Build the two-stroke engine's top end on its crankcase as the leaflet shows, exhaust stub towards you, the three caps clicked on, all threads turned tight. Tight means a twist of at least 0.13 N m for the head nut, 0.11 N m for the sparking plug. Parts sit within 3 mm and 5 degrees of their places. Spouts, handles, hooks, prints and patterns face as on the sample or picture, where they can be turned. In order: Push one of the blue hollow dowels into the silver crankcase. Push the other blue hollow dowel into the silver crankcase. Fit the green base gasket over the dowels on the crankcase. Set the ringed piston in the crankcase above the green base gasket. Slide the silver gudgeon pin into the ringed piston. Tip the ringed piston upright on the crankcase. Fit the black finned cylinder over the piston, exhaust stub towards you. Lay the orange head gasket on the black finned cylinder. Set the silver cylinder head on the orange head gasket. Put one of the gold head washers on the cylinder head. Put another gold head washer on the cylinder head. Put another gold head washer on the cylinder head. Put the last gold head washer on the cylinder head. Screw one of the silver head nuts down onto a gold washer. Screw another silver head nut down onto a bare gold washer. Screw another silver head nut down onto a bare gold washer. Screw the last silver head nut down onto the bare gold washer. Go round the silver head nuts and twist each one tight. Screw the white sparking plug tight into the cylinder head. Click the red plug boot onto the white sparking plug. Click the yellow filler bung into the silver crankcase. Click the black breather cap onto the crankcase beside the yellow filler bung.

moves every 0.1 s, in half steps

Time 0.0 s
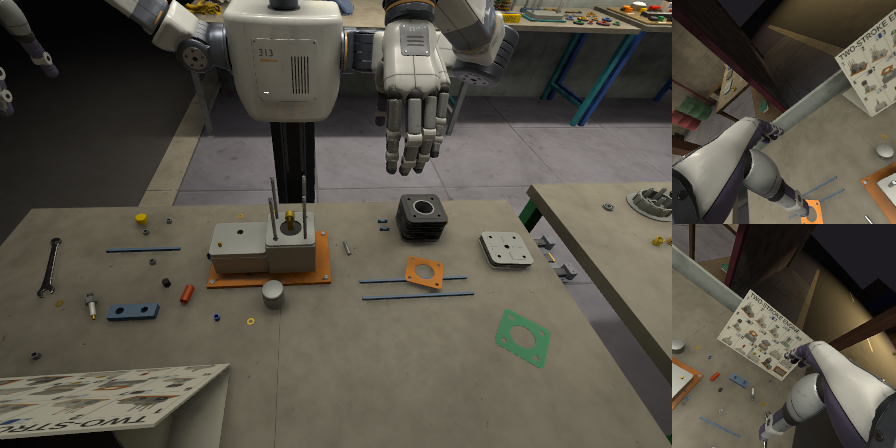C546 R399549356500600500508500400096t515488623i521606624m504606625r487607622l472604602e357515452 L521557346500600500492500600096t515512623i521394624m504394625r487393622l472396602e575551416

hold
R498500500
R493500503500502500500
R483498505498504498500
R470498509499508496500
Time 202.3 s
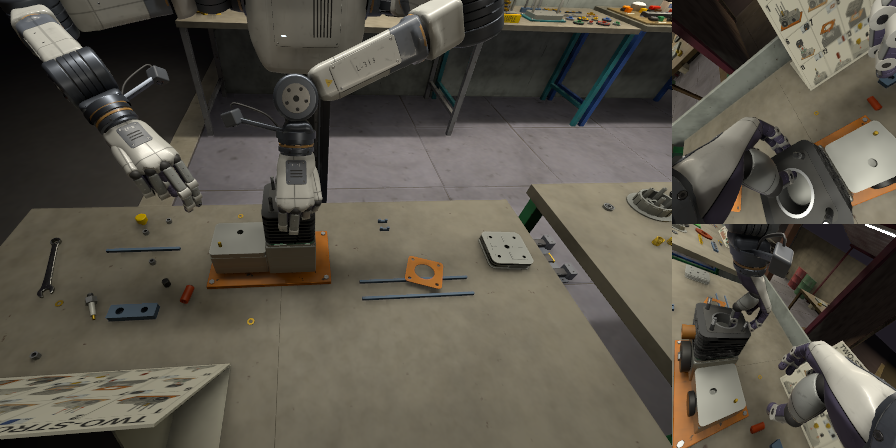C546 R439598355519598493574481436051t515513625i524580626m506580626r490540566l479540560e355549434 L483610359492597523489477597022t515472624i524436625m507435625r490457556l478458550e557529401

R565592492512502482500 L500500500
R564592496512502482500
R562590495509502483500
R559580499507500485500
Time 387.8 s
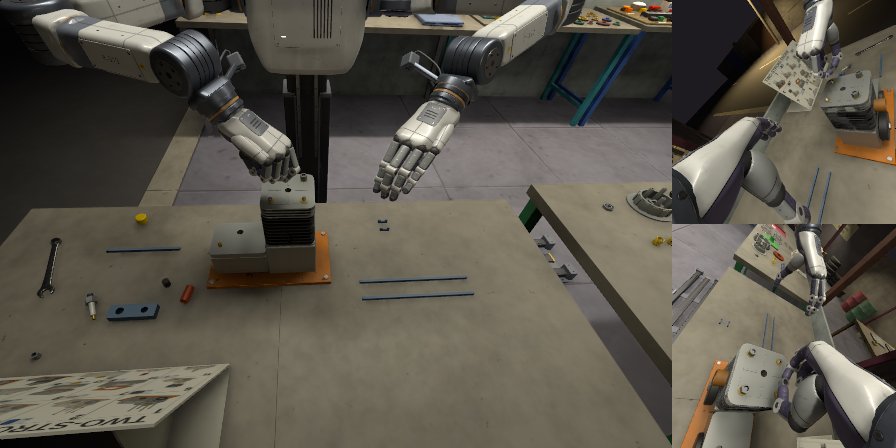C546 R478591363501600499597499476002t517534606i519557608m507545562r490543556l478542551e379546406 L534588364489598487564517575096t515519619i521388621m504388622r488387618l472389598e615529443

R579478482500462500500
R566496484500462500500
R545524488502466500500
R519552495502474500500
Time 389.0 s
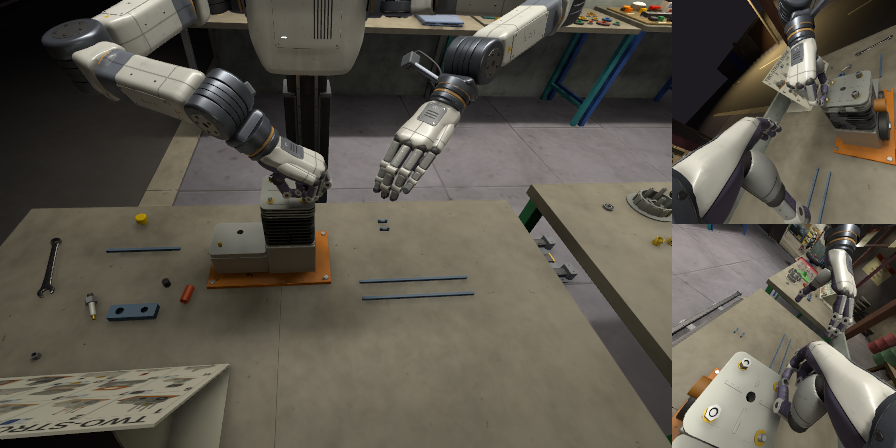C546 R491599361506600501600494508002t517534606i519557608m507545562r490543556l478542551e395554398 L534588364489598487564518575096t515519619i521388621m504388622r488387618l472389598e615529443

R498508500501500494500
R500506500e498498502
R500508500
hold
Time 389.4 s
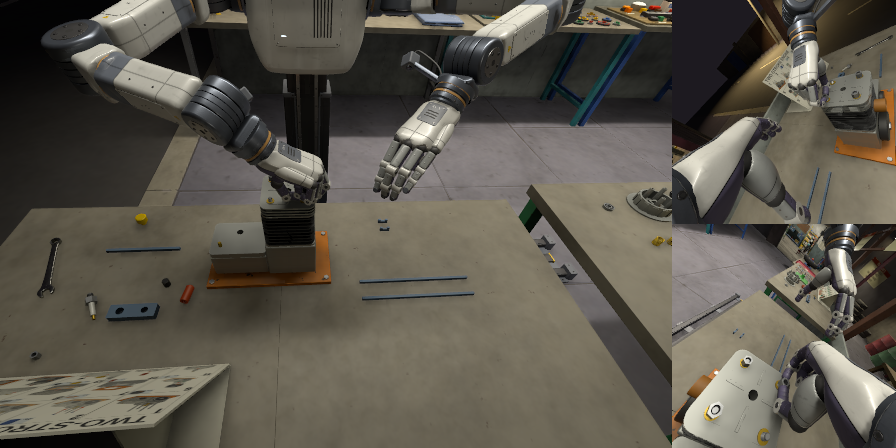C546 R491601360508600501599492508002t517534606i519557608m507545562r490543556l478542551e395555398 L534588364489598487564518575096t515519619i521388621m504388622r488387618l472389598e615529443

hold
hold
R500502500502528500500
R498502500504558501500
R498502502506572501500
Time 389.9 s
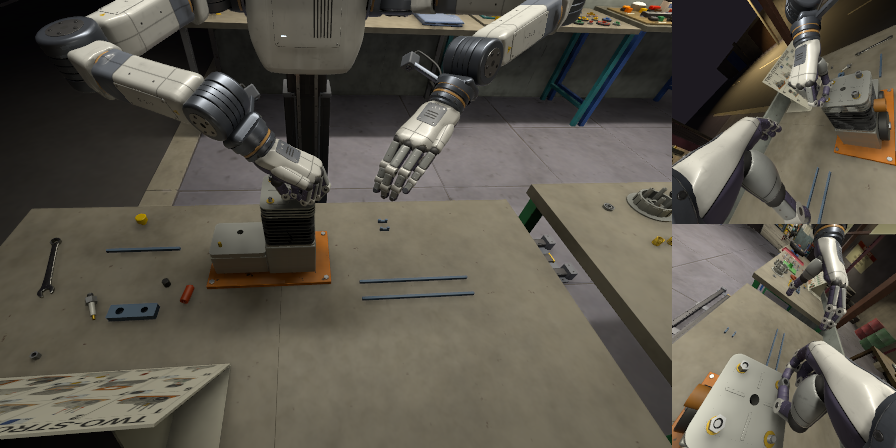C546 R491601360508600501600493495002t517534606i519557608m507545562r490543556l478542551e391553399 L534588364489598487564518575096t515519619i521388621m504388622r488387618l472389598e615529443

R498502502506572501500
R498502502506572501500
R498502502504568501500
R500502502502544500500
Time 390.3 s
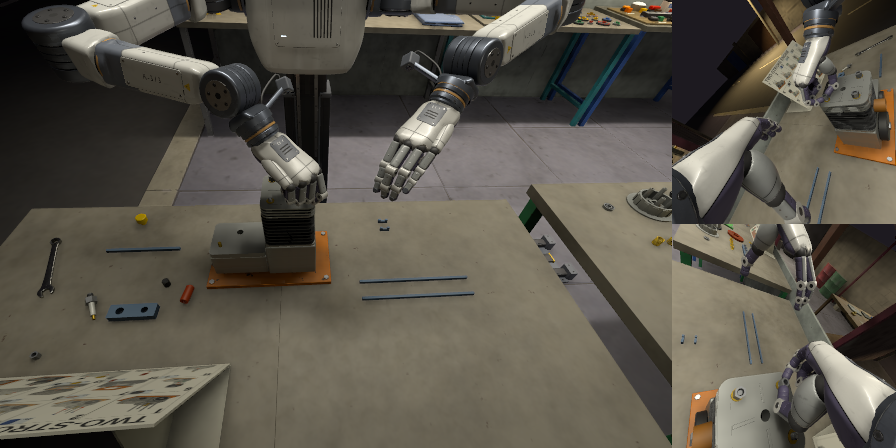C546 R490601360507600501580495441002t517534606i519557608m507545562r490543556l478542551e388550400 L534588364489598487564518575096t515519619i521388621m504388622r488387618l472389598e615529443

hold
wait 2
Rt501503499i501496498
Rt500500501i500499500
Rt500498500i500502500
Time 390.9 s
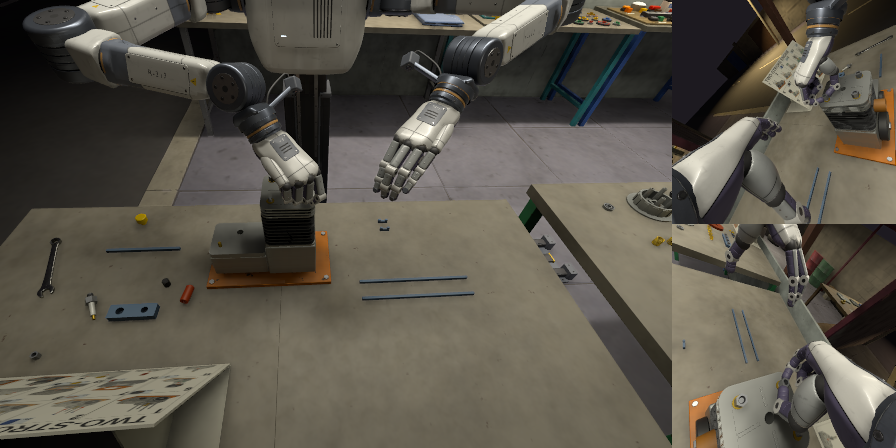C546 R490601361508600501576495435002t517534606i519557608m507545562r490543556l478542551e389550400 L534588364489598487564518575096t515519619i521388621m504388622r488387618l472389598e615529443

R500502500t500496500i499504500
Rt500495501i499504500
Rt500498500i499505500m500500501r500499501l500500501
Ri500503500m500499505r500498504l500498504
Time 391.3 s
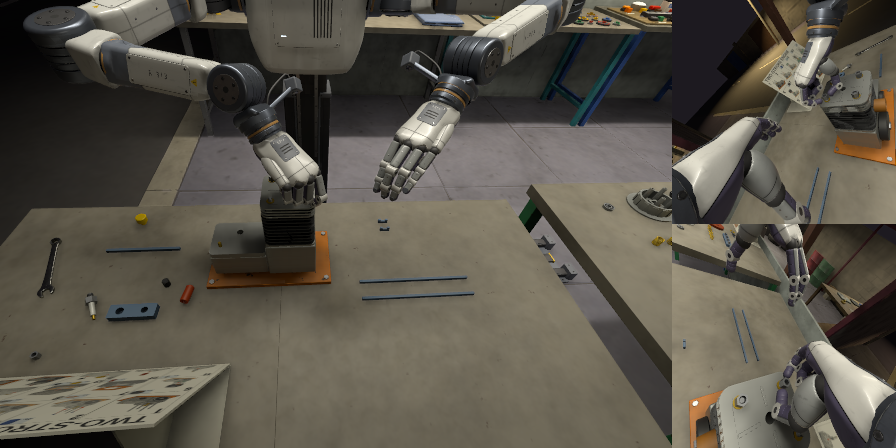C546 R490601361507600501576495435009t516530607i518563608m507545563r490543557l478542552e389551400 L534588364489598487564518575096t515519619i521388621m504388622r488387618l472389598e615529443

Rt501501500m500498507r500499503l500499503
R495500493499500504500m500498508r500499506l501499505
R487502483498500512500m500500506
R491502480497500514500m500501504l500500503
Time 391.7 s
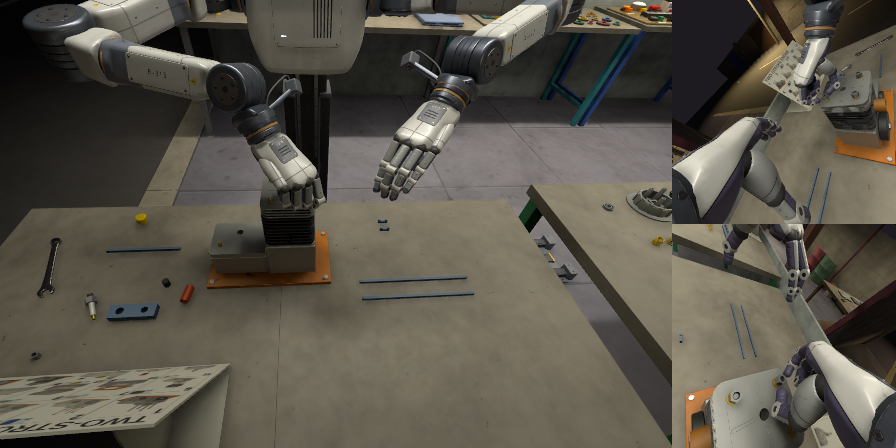C546 R488601358502600500576498435008t517530607i518564608m507543572r490541563l479540557e389550400 L534588364489598487564518575096t515519619i521388621m504388622r488387618l472389598e615529443

R513500486r500500502l500500502e523484486
R527500499r500500502e525492486
R528498513m500500501
R519500528r500499501
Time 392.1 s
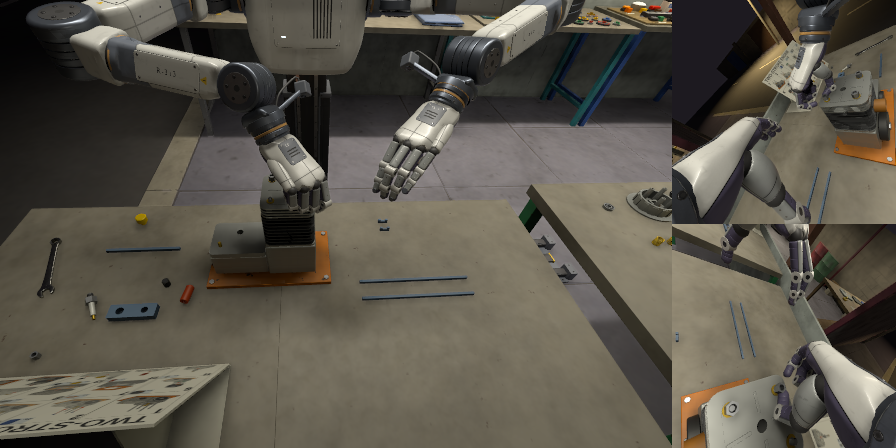C546 R491601358500600500576500435010t514529607i518564608m507544574r490541565l478540559e393548398 L533588364489598487564517575096t515519619i521388621m504388622r488387618l472389598e615529443

R511500537t504501499r500499501l500499501
R500500535t507502499
R484498521t505502498
R471500503t501501500l501500500
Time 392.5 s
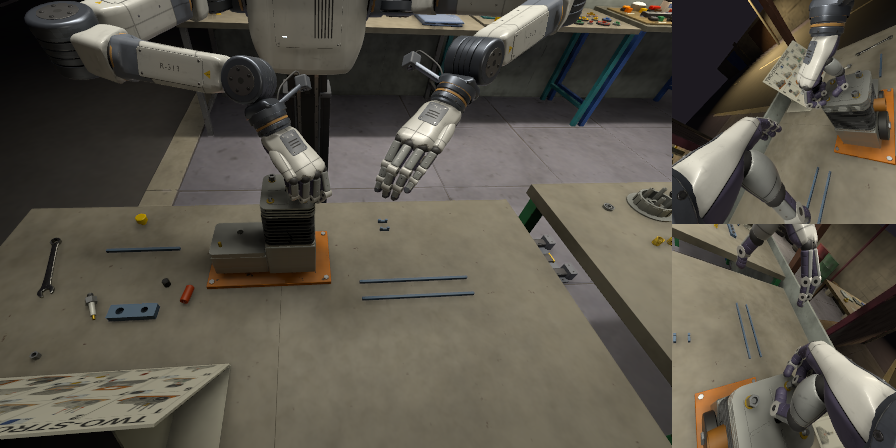C546 R491601364500600499576499435008t519531606i518564608m507544574r490540566l478539560e391549399 L534588364488598487564518575096t515519619i521388621m504388622r488387618l472389598e615529443

R468502484t499500500
R478502474
R490502466i500497499
R511500474i500497498
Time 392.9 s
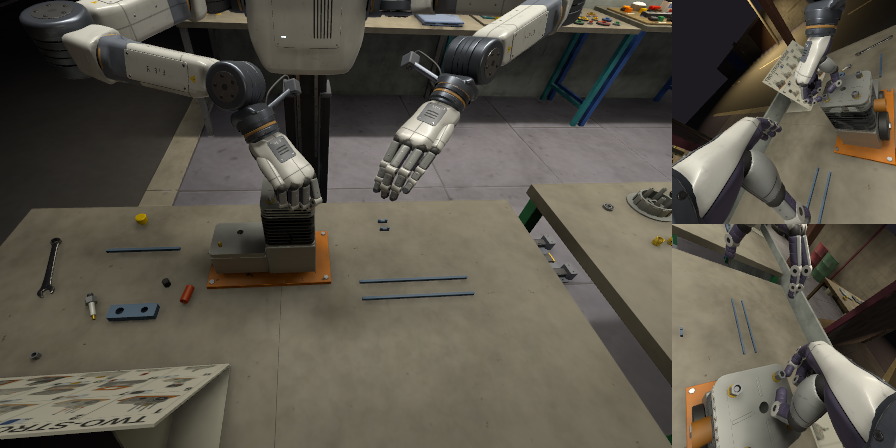C546 R487601358500600500576500435008t518531606i518564608m507544574r490540566l479539559e389548400 L534588364489598487564518575096t515519619i521388621m504388622r488387618l472389598e615529443

R525498484i500499499
R533498500
R528500513
R520500526500500500500t501501500
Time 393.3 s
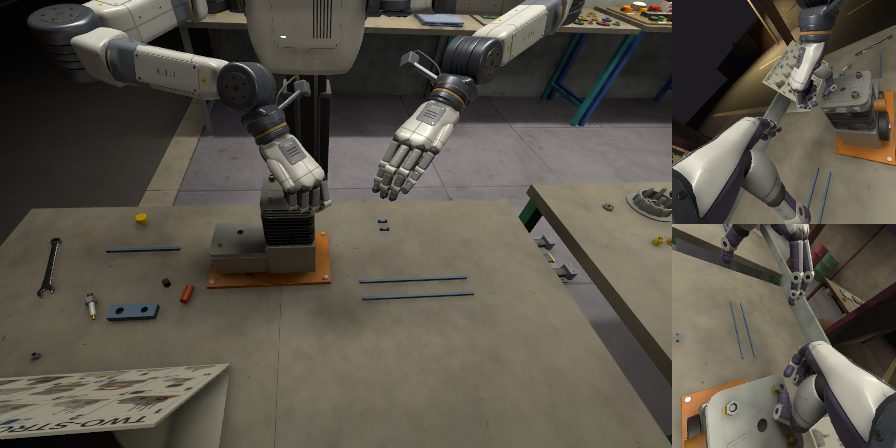C546 R491601358500600499576500435009t513529607i518564607m507544574r490540566l479539559e393549398 L533588364489598487564517575096t515519619i521388621m504388622r488387618l472389598e615529443

R511500537e498492500
R502500535t506502499e489492504
R482498519
R469500502t501500500
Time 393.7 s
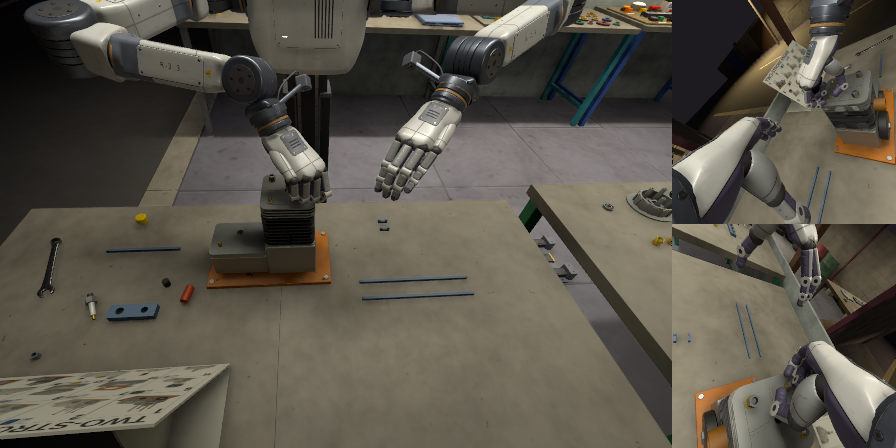C546 R490601364500600499576500435008t519531606i518564607m507544574r490540566l479539559e391548399 L534588364488598487564518575096t515519619i521388621m504388622r488387618l472389598e615529443

R468500484t499500500
R479502472
R487504461t499500500
R507502473i500497499
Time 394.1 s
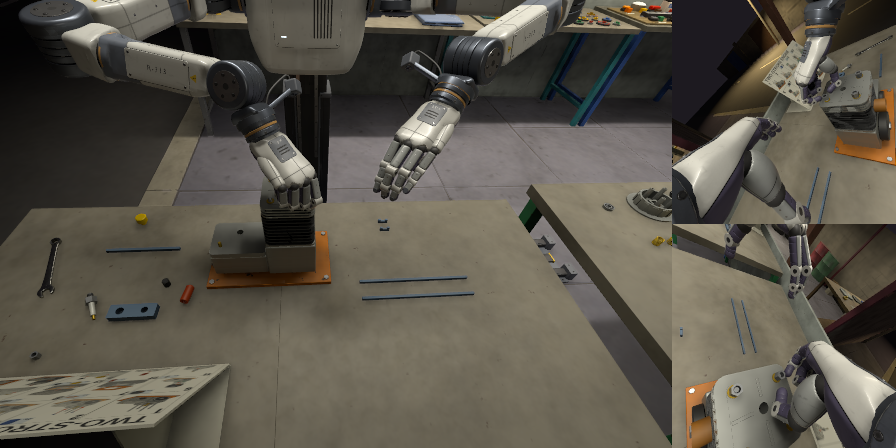C546 R487601358500600500576500435008t518531606i518564607m507544574r490540566l479539559e389548400 L534588364489598487564517575096t515519619i521388621m504388622r488387618l472389598e615529443

R525500484i500499500
R533498500
R530500514
R520500526
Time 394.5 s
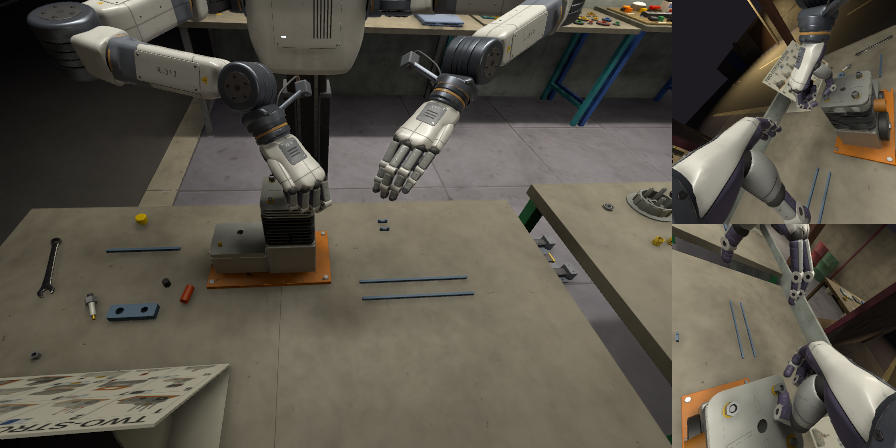C546 R491601358500600500576500435009t514529607i518563608m507544574r490540566l479539559e393548398 L534588364489598487564517575096t515519619i521388621m504388622r488387618l472389598e615529443

R510500536t505501499
R500500535
R484498519t505502499
R471500503t501501500
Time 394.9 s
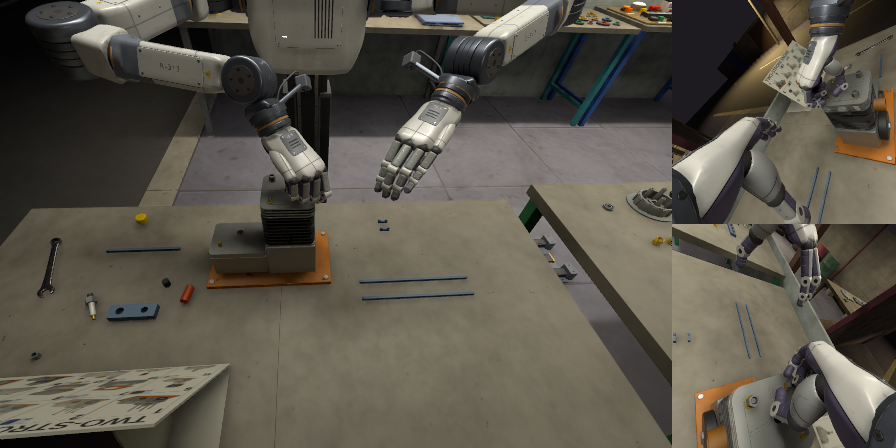C546 R490601364500600499576500435008t519530606i518563608m507544574r490540566l479539559e391549399 L534588365488598487564518575096t515519619i521388621m504388622r488387618l472389598e615529443

R468500486t499500500
R479502472
R487504461e505492497
R507502471i500497499
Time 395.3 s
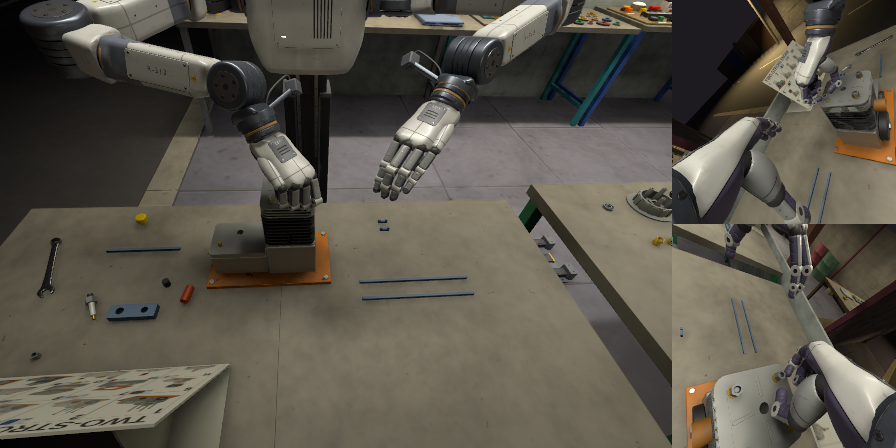C546 R487602359500600500576500435009t518530606i518564608m507544574r490540566l479539559e389548400 L534588364489598487564518575096t515519619i521388621m504388622r488387618l472389598e615529443

R525498484
R532498502
R528500515
R520500526
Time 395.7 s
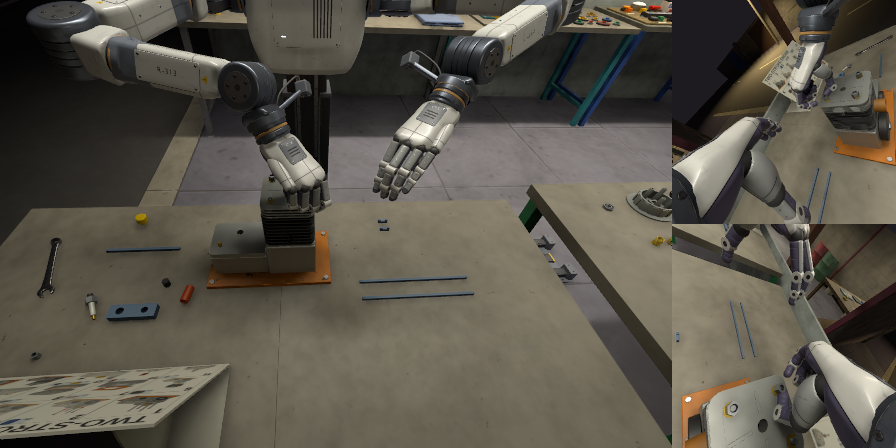C546 R491601358500600500576500435010t513529607i518563608m507544574r490540566l479539559e393548398 L533588364489598487564517575096t515519619i521388621m504388622r488387618l472389598e615529443

R510500534t504502499
R500500535t506503499
R482500519
R471500501t500501500
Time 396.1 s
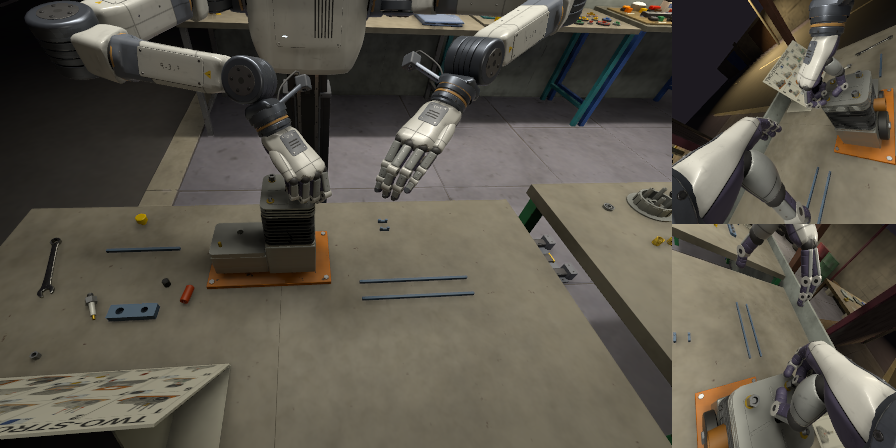C546 R490601364500600499576500435008t519531606i518563608m507544574r490540566l479539559e391548399 L534588364488598487564518575096t515519619i521388621m504388622r488387618l472389598e615529443

R468500484t499500500
R477500471t499499500
R487502463
R509502473
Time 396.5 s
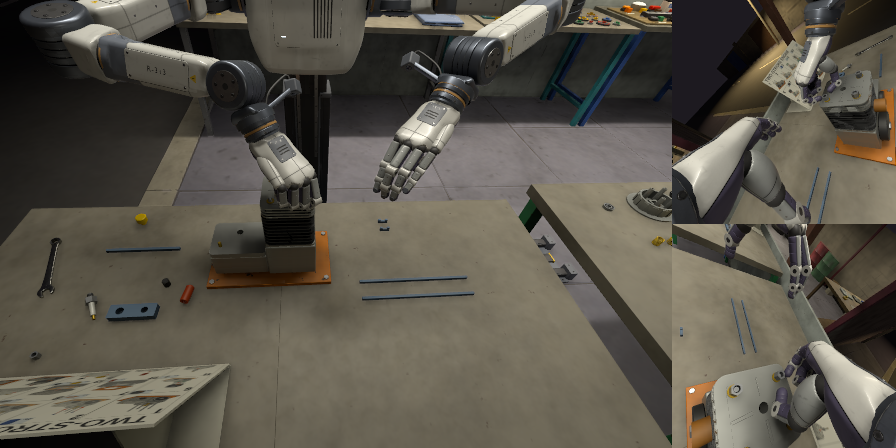C546 R487601358500600500576500435008t518530606i518564608m507544574r490540566l479539559e389548400 L534588364489598487564517575096t515519619i521388621m504388622r488387618l472389598e615529443

R525500484e525494486
R533498500
R530498514
R521500528
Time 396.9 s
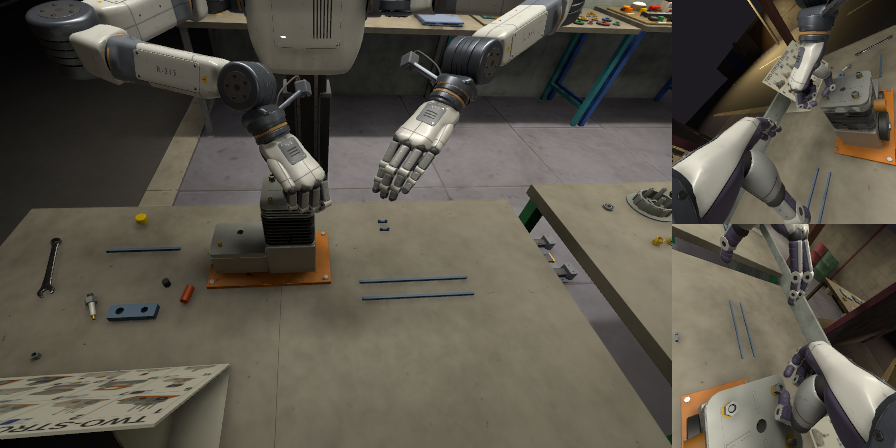C546 R491601358500600500576500435009t512530607i518563608m507544574r490540566l479539559e393547397 L533588364489598487564517575096t515519619i521388621m504388622r488387618l472389598e615529443

R511502539t506501499
R499500536t508501499
R484498521t506502499
R471500501t501500500
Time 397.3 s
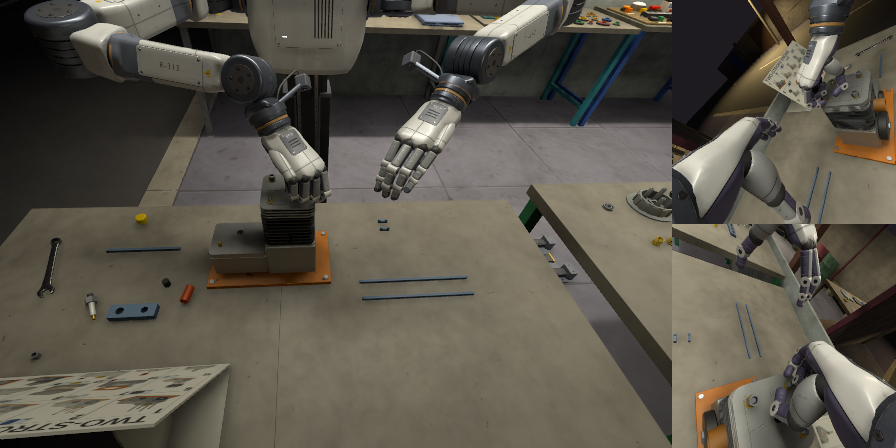C546 R491601364500600500576500435008t519531606i518563608m507544574r490540566l479539559e391548399 L534587365488598487564518575096t515519619i521388621m504388622r488387618l472389598e615529443

R468502484t499500500
R477502471t498500500
R487504463
R507502473
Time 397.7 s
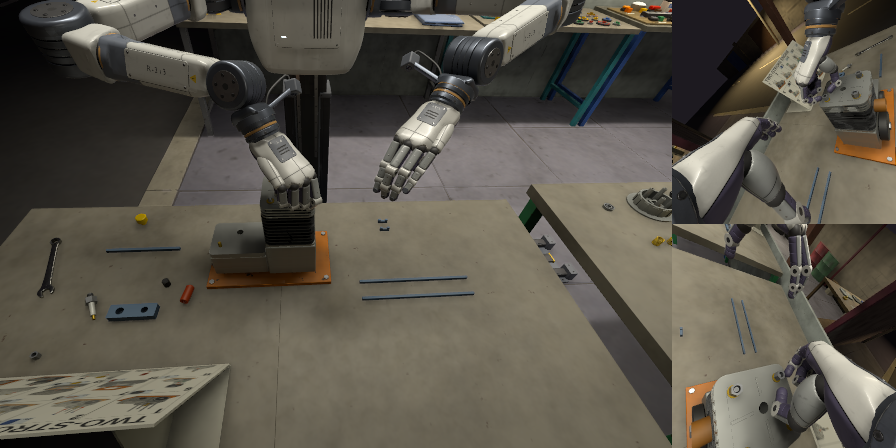C546 R487601358500600500576500435008t518531606i518564608m507544574r490540566l479539559e389548400 L534588364489598487564517575096t515519619i521388621m504388622r488387618l472389598e615529443

R525500484
R533498500
R530500514e520494490
R522500526t502500500
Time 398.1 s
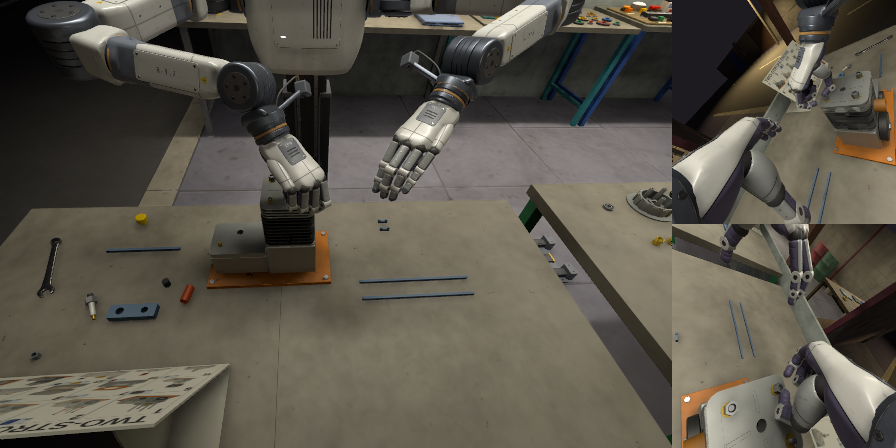C546 R491601358500600499576500435008t512531606i518563608m507544574r490540566l479539559e393548398 L533588364489598487564517575096t515519619i521388621m504388622r488387618l472389598e615529443

R511500539
R501500541t508500500
R487498526t508501499
R473500501t502500500
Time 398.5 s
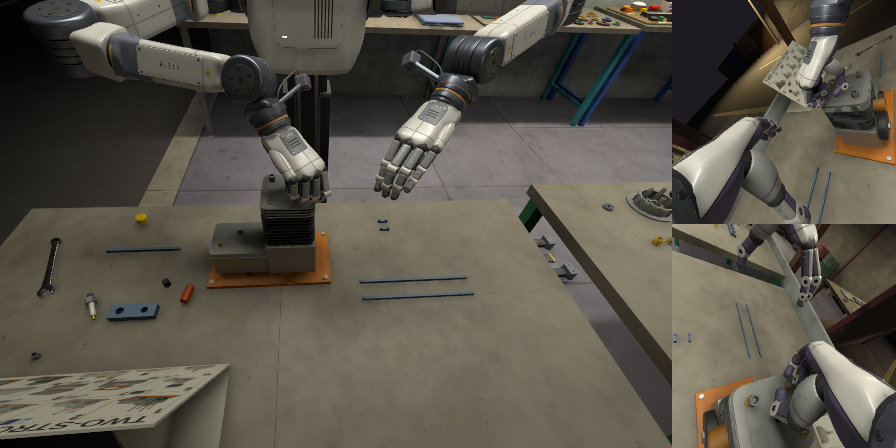C546 R490601364500600499576500435008t520530606i518563608m507544574r490540566l479539559e391548399 L534587365488598487564518575096t515519619i521388621m504388622r488387618l472389598e615529443

R469502482t499500500
R477502471t498500500
R485502463
R501500474t499500500
